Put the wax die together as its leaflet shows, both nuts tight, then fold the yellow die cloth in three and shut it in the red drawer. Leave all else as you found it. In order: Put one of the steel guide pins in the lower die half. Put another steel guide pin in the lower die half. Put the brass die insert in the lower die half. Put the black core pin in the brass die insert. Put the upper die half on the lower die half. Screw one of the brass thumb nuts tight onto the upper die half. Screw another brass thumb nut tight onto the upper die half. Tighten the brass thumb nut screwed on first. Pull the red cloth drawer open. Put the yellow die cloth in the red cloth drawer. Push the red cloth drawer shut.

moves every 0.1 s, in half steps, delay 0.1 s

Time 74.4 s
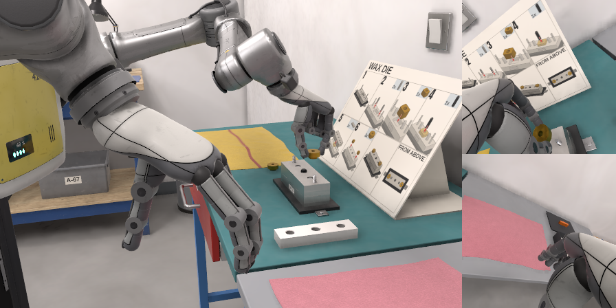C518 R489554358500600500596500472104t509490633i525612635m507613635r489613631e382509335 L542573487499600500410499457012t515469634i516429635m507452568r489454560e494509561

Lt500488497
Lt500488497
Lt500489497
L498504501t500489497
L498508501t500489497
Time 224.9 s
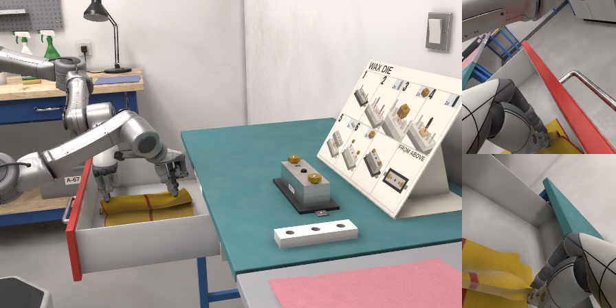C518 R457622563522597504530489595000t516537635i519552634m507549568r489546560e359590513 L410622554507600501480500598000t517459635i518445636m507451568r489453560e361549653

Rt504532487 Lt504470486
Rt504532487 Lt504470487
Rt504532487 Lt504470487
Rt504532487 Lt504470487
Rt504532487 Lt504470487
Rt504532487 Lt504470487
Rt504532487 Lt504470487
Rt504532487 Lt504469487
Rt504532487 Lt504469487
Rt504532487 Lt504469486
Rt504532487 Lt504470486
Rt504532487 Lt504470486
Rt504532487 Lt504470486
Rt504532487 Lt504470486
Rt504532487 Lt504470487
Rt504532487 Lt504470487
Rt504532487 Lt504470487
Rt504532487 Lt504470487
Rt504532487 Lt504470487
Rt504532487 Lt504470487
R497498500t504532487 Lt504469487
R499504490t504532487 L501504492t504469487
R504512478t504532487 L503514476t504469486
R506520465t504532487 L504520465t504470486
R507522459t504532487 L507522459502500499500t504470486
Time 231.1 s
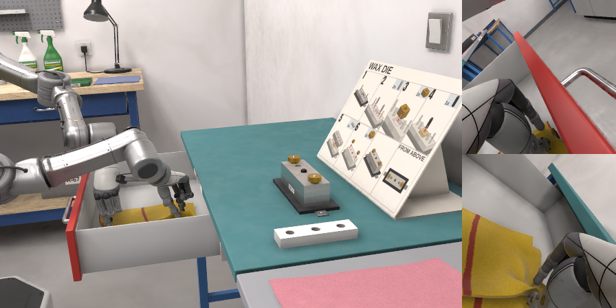C518 R460633550522597504530489595013t515530634i516572635m507547578r489543569e358589511 L413634540507600502480500598013t515470634i516428636m507454577r489457570e354557630

Ri500502500m500500502 Lt500502500i500499500m500500502
Ri500498500
R494488500t500501500i500498500m500501502 L494488502m499499502
R492474499 L491474502
R489462499 L489462502
R490458501 L486458499e512472511
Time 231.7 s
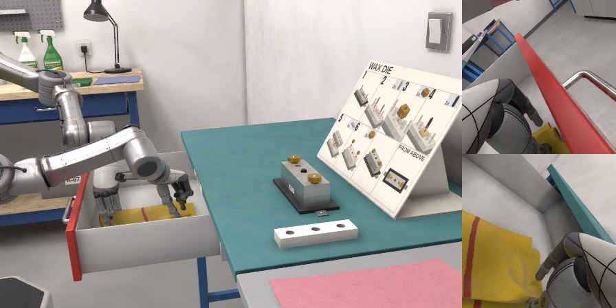C518 R459630550522597504530489595016t515528634i516573635m507547580r489543572e358589509 L412631540507600502480500598016t515472634i517426636m506453580r489457571e355555633

R490450501 L487448501
R489436499 L487436501
R487420498 L487420501e516442515
R486410499 L484410500e516426510
R486406499 L484406500e511426512
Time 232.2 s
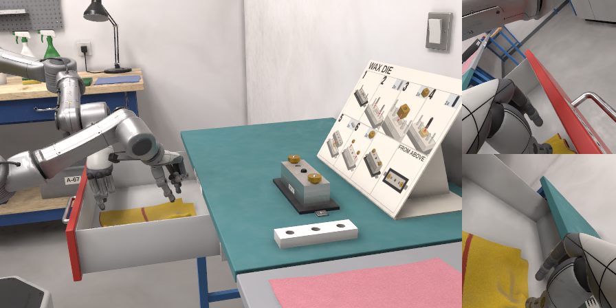C518 R457614549522597504530489595016t515528634i516573635m507547580r489543572e358585504 L410615540507600502480500598016t515472634i517426636m506453580r489457571e360540639

R487412501e514474495 L486412499e508444509
R492430499 L489430499e503460503
R493450501 L490450501
R494470500 L496470501
L496488501
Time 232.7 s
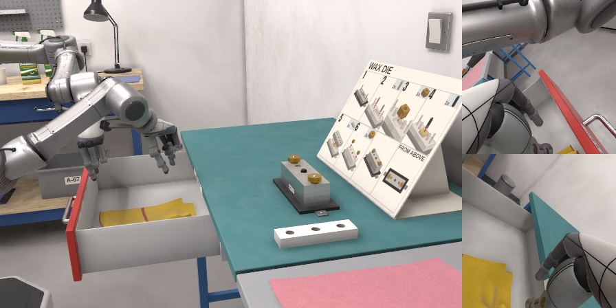C518 R455597549522597504530489595016t515528634i516573635m507547580r489543572e360580502 L408596539507600501480500598016t515472634i517426636m506453580r489457571e361529641

hold
hold
R495496504 L494498505i500502500
R484492509500504500500 L485498516498494494500t501496500i500506500
R471488515500506503500 L471498534497490487500t501495500i500507499
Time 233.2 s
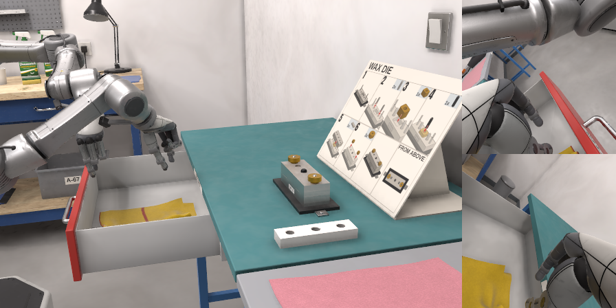C518 R454596549522597504531489594016t515528634i516573635m507547580r489543572e360580501 L407596540508600501478500598014t515471634i517428636m506453580r489457571e362528643

R455482524500508506500 L453500552496484480500t501495500i500507499
R443478532499510508500 L436506564496480477500t500496500i500506500e510522593
R432474538499514508500 L426508570495478473500t500496500
R427474541501516510500 L427508575493476471500t501496500
R424470541501514510500 L429506573493476471500t500493499i501507498m500500499
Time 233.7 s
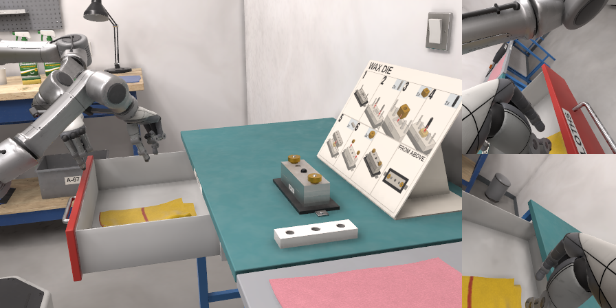C518 R439590558516599502542491590016t515528634i516573635m507547580r489543572e355585499 L393597557530595500463512592003t516464634i517437636m506453580r489457571e364535667

R421472540499514511500 L429508573496476471500t500498500i500500499m501500500
R424472541499514511500 L429510573498476470500i500499500
R424474543501514513500 L432512571496474469500e485560529
R424472543501516513500 L439522564495474470500e484564512
R424472541499516511500 L447536552496474471500m499500500
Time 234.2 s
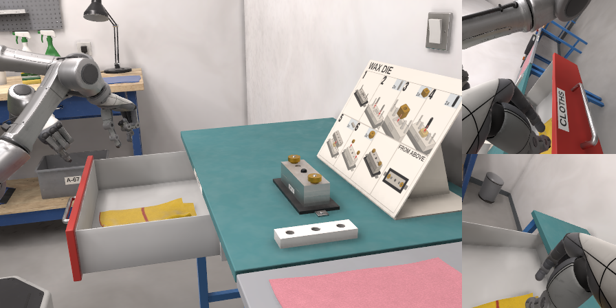C518 R418583568507600500554496584016t515528634i516573635m507547580r489543572e353587499 L376599575554584503449530581000t517462634i517437635m507453580r489457571e360552678

R433476535501512510500 L461558534498474470500
R444478531501510510500e510492505 L475576517498474470500e474590456
R457484524499508508500e510482496 L488578505497476473500e475580453
R469488516500506506500e508480491 L501568502499480477500e476564460
R482492510e505488493 L518550505500488484500e484536482
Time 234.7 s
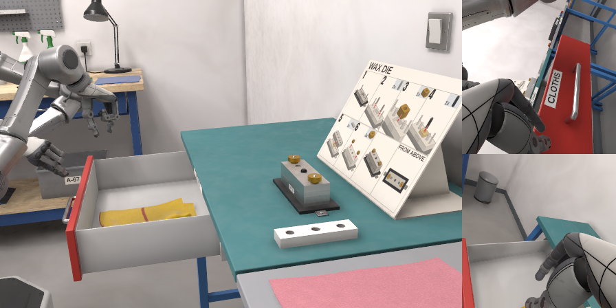C518 R405579575501600500562500578016t515528634i516573635m507547580r489543572e355585499 L372616580571569513443546568000t517462634i517438635m506453580r489457571e353573670

L531532510e494510502
L539518511502498499500e503492513
L542510511e505486514
L547504511e506482519
L554502513e507478520
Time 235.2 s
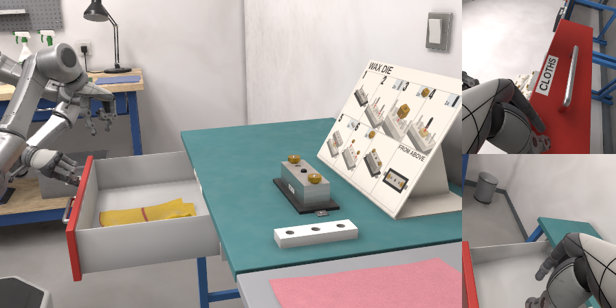C518 R405578575500600500562500578016t515528634i516573635m507547580r489543572e355584498 L382621582573567515442548566000t517462634i518440634m506453580r489457571e353572672

L573500519i499496501e510474523
L593500524e511468528
L605500528i499493502e511466525
L606500527i498492502e510468520
L605498525i498492502e508472515
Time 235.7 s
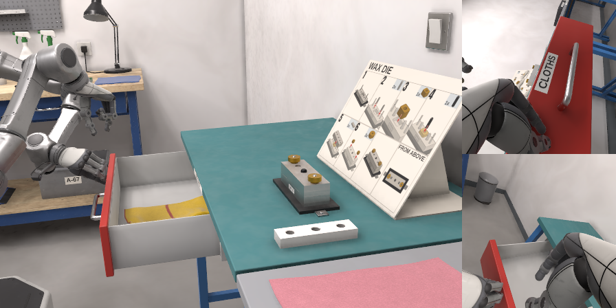C518 R405578575500600500562500578016t515528634i516573635m507547580r489543572e355584498 L405622587573567515442547566000t517462634i518441634m506453581r489457571e356565677

L605496525i498492502e506476510
L605496525i498491503e507478505
L606496527e507482496
L605494525i498491502e505486493
L602494525i498491502e504494486
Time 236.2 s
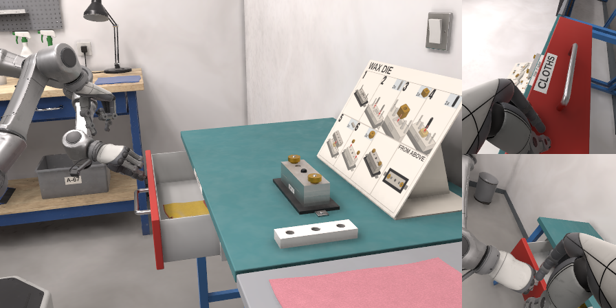C518 R405578575500600500562500578016t515528634i516573635m507547580r489543572e355584498 L429622592573567515442547567000t517462634i517438636m506453581r489457571e358560678

L589494523e503500482
L577496520e501504480
L559496515i499494501e501506480
L545496511i499495500e501508480
L539496511e500508482
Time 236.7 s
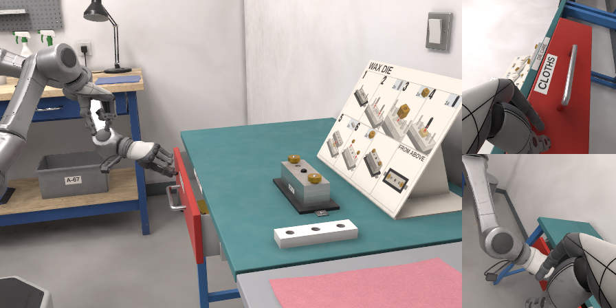C518 R405578575500600500562500578016t515528634i516573635m507547580r489543572e355584498 L451621596573567515442547567002t517462634i517435636m506453581r489457571e358560673

L536496511i499496500e500508482
L531498510e498508483
L522498507i499497501
L517498507
L512496505i500498500
